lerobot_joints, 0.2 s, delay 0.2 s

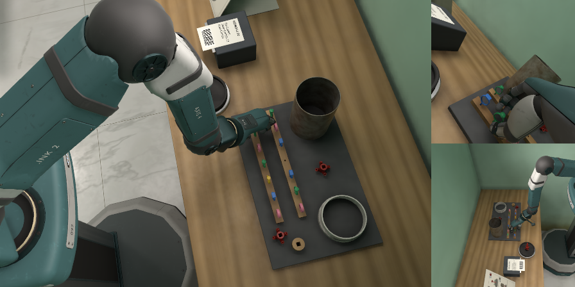R joints -18 60 119 -42 3, 525 173 45, 10 7 -99, 96 27 11, 22, tips 15 28 124, 24 65 125, 6 66 125. Torso joints 791. Base. Camera 418 -187 945, 1 36 -93, 97 -22 -8
{"j1.pos": -18.4, "j2.pos": 60.0, "j3.pos": 118.7, "j4.pos": -42.3, "j5.pos": 3.3, "grip.pos": 23, "thumb_x.pos": 15.2, "thumb_y.pos": 28.3, "thumb_z.pos": 124.1, "index_x.pos": 23.6, "index_y.pos": 64.9, "index_z.pos": 125.2, "middle_x.pos": 6.4, "middle_y.pos": 65.8, "middle_z.pos": 124.9, "t1.pos": 790.6, "forward.pos": 0.0, "left.pos": 0.0, "turn_left.pos": 0.0}

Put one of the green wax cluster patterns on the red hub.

{"j1.pos": -18.4, "j2.pos": 60.0, "j3.pos": 118.7, "j4.pos": -42.3, "j5.pos": 3.3, "grip.pos": 9, "thumb_x.pos": 15.4, "thumb_y.pos": 34.7, "thumb_z.pos": 124.1, "index_x.pos": 23.6, "index_y.pos": 56.7, "index_z.pos": 125.3, "middle_x.pos": 6.4, "middle_y.pos": 58.7, "middle_z.pos": 124.9, "t1.pos": 790.6, "forward.pos": -0.1, "left.pos": 0.0, "turn_left.pos": 0.0}
